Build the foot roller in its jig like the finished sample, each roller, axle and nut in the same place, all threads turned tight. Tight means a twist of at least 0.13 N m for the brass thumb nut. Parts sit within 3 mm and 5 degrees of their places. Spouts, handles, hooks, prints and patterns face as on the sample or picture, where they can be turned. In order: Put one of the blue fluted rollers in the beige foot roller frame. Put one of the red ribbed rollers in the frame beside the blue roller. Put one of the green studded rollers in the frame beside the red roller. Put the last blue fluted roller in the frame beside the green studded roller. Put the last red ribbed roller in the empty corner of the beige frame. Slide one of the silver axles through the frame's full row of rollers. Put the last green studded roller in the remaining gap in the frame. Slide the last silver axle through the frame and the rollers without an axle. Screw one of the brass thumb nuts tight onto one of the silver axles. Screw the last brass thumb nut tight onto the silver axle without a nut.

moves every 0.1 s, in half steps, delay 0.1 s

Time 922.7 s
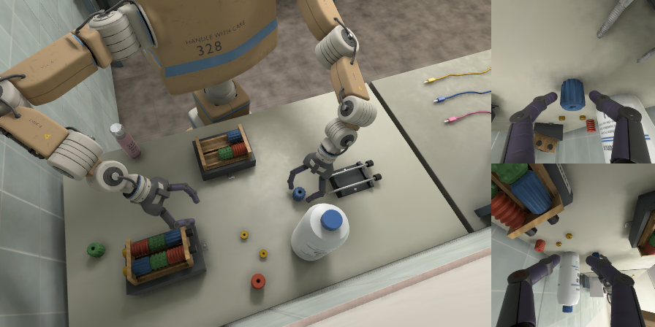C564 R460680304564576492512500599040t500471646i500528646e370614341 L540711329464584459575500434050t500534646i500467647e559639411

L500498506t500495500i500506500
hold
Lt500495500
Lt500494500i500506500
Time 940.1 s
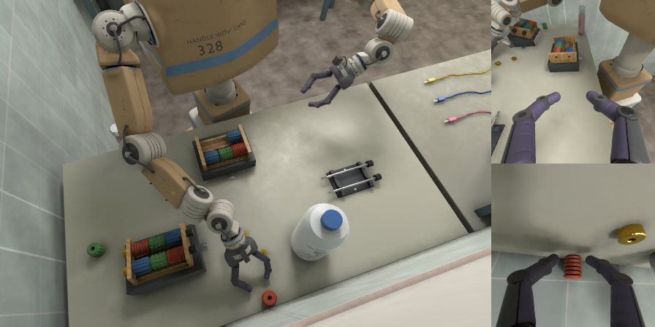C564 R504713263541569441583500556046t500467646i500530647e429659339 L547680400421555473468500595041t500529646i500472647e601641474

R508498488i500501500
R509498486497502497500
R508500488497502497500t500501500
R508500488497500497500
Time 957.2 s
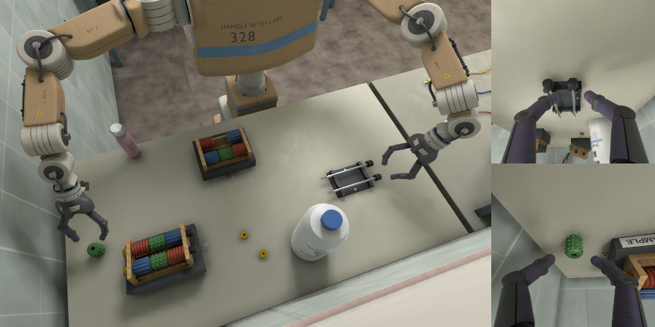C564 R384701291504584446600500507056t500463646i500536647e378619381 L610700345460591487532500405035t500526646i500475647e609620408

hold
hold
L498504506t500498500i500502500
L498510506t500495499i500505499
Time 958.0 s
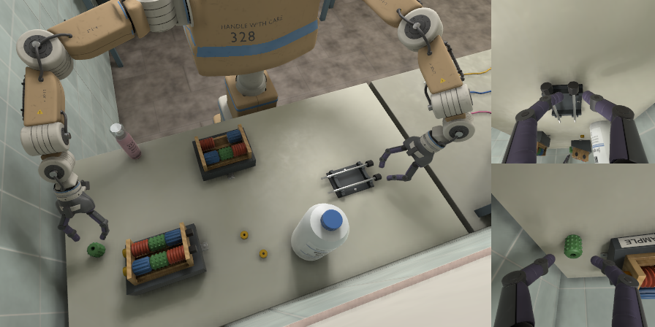C564 R384701292504584446600500507056t500463646i500536647e378619382 L609705345460591487532500405030t500523646i500477646e608624408

L491526503
L493518502
L495508503
L496502505
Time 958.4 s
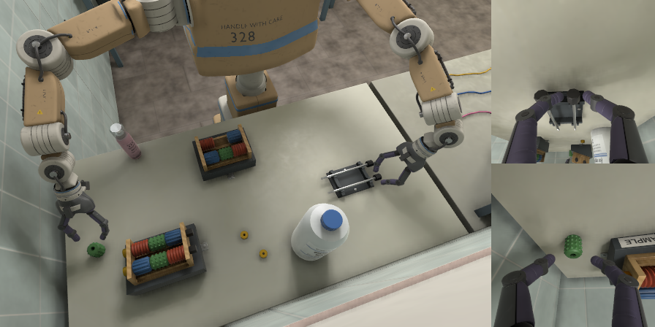C564 R384701292504584446600500507056t500463646i500536647e378619382 L607711344460591487532500405030t500524646i500477646e605629407

hold
hold
hold
Lt500495500i500504500
hold
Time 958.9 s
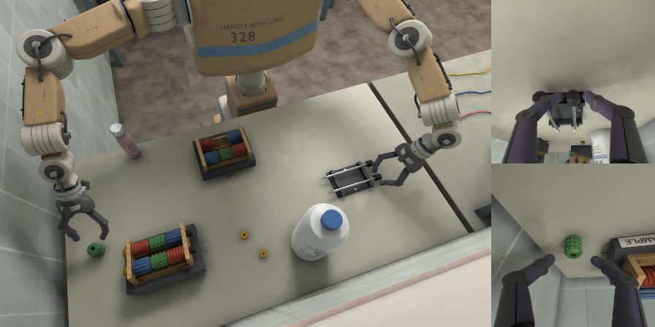C564 R384701292504584446600500507056t500463646i500536647e378619382 L607712344460591487532500405030t500523646i500477646e605630407

Li500504500
Lt500495500i500504500
Lt500495500i500504500
Lt500501500i500501500
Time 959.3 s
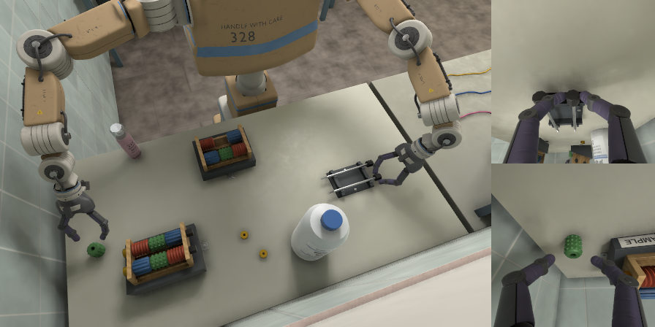C564 R384701292504584446600500507056t500463646i500536647e378619382 L607712344460591487532500405020t500518646i500481647e605630407

Lt500489495i500518493
Lt500476488i500535481
Lt500467480i500545469
Lt500468481
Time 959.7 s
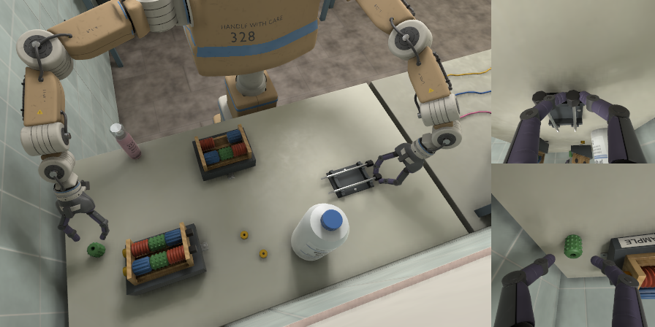C564 R384701292504584446600500507056t500463646i500536647e378619382 L607712344460591487532500405016t500516645i500484646e605630407

Lt500468481i500544470
Lt500469482
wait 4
L499496508
L501496511
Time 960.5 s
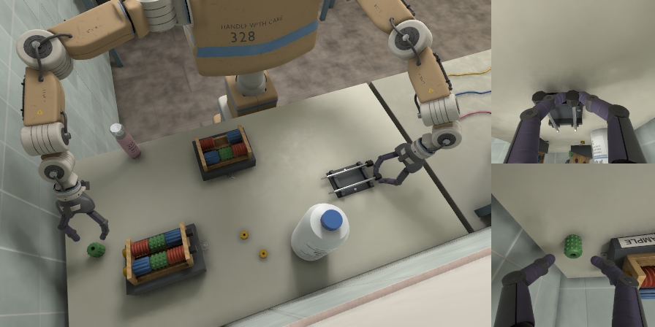C564 R384701292504584446600500507056t500463646i500536647e378619382 L607712344460591487532500405015t500515645i500483646e605630407

hold
hold
L499488508
L499480508
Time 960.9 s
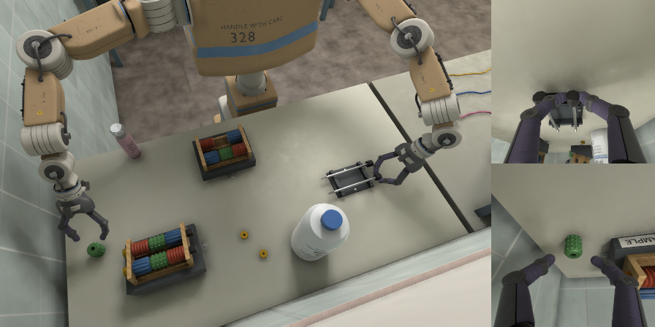C564 R384701292504584446600500507056t500463646i500536647e378619382 L607712344460591487532500405015t500516645i500484646e606629407

L494464513499500502500
L484454516e517458507
L469446524e526448517
L454444534
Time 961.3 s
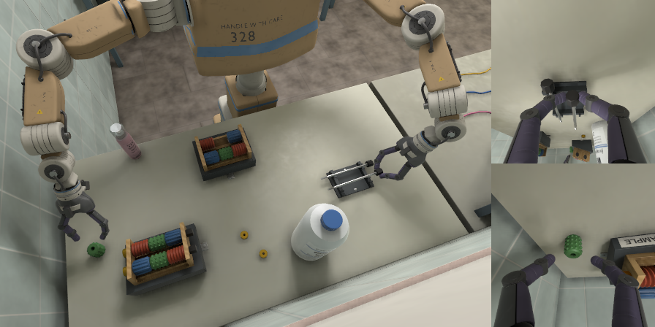C564 R384701292504584446600500507056t500463646i500536647e378619382 L605705346459590486532500405015t500515645i500484646e610622409

L438446543
L427454550501502503500
L422466555501502504500
L417476556
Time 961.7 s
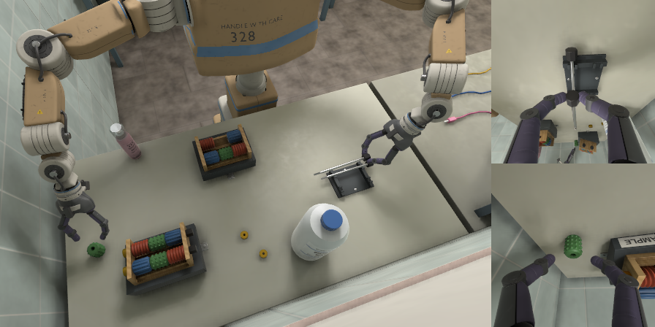C564 R384701292504584446600500507056t500463646i500536647e378619382 L590694355459590486531499405015t500515645i500484646e620610418

L415484555
L413492556501500504500
L415500555e503502503
L415504557
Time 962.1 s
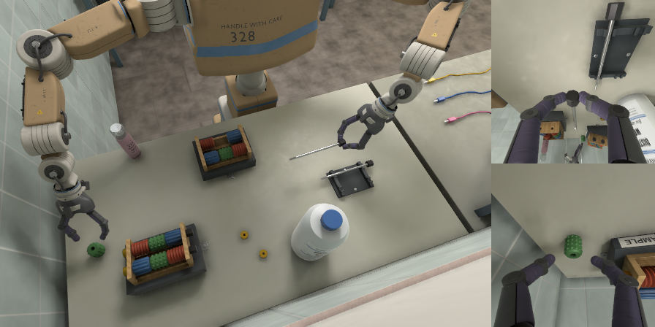C564 R384701292504584446600500507056t500463646i500536647e378619381 L569692367458589486532500405015t500515645i500484646e625609423

L418512554
L420520552499500504500
L433524546
L443526541
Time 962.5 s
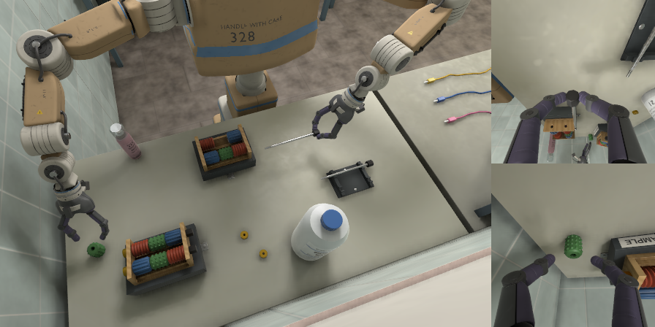C564 R384701292504584446600500507056t500463646i500536647e378619381 L552696378457589485532499405015t500515645i500484646e623613420

L460520527
L478512518
L491506510
L496502505499502502500
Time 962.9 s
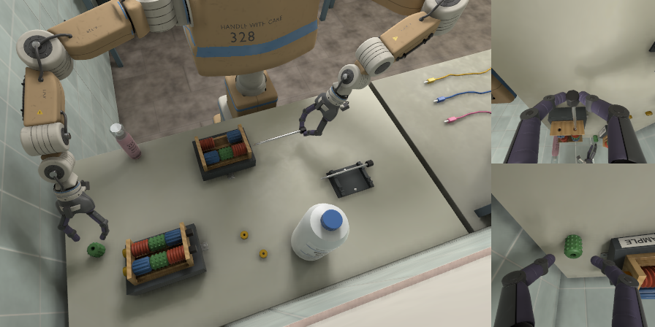C564 R384701292504584446600500507056t500463646i500536647e378619381 L546700382457589485532500405015t500515645i500484646e620616418

hold
hold
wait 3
L504498499
hold
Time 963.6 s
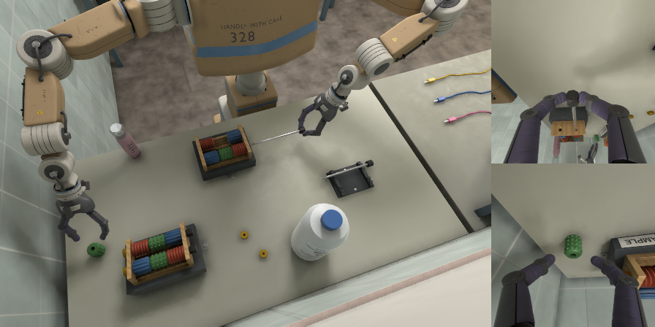C564 R384701292504584446600500507056t500463646i500536647e378619381 L545700382456589485531500405015t500515645i500484646e620616417

hold
hold
hold
L497498501
L496498501
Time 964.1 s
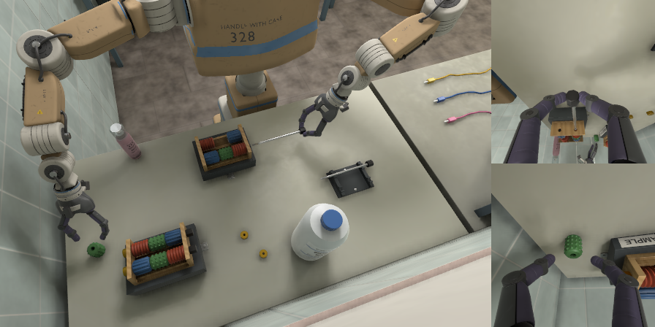C564 R384701292504584446600500507056t500463646i500536647e378619381 L546700381456589485531500405015t500515645i500484646e620616417

L492500499501500498500
L489500501
L490498499
L492496499
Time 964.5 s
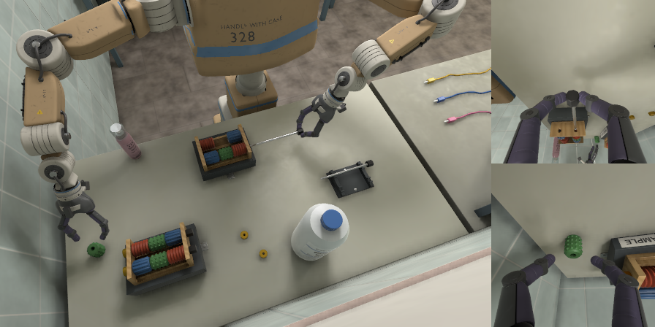C564 R384701292504584446600500507056t500463646i500536647e378619381 L543701381457589486531500405015t500515645i500484646e618616416

L492496499
L490498499
L490498499
L492498499
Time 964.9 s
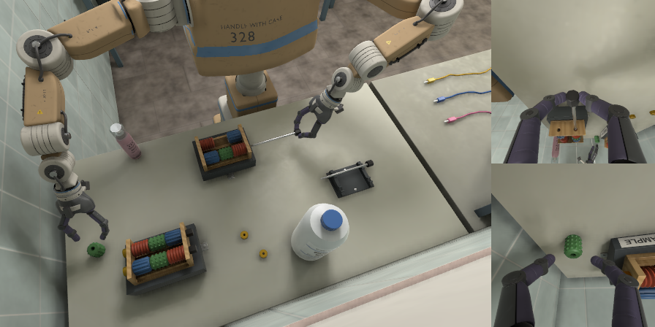C564 R384701292504584446600500507056t500463646i500536647e378619381 L541701380457589486531500405015t500515645i500484646e617617414

L496498501
L497496501
hold
hold
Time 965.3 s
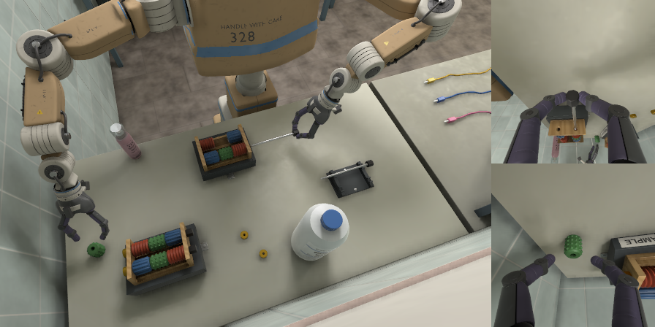C564 R384701292504584446600500507056t500463646i500536647e378619381 L540701380457589486531500405015t500515645i500484646e615617413

L501498503
hold
L499498502
L494498500i500545469
L486498498e481492488
L477496495e476494482
L469496492
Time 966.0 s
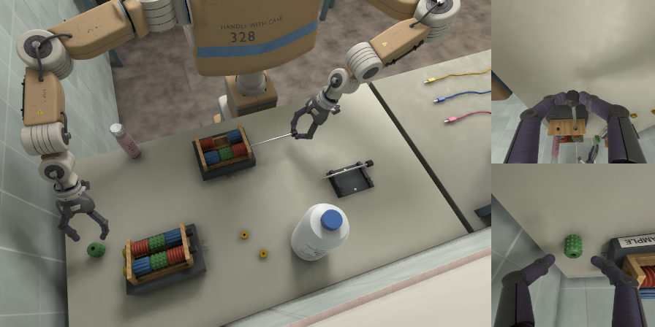C564 R384701292504584446600500507056t500463646i500536647e378619381 L538701379457589486531500405015t500515645i500484646e614616412

L463498492
L459498489
L457496489
L457496489
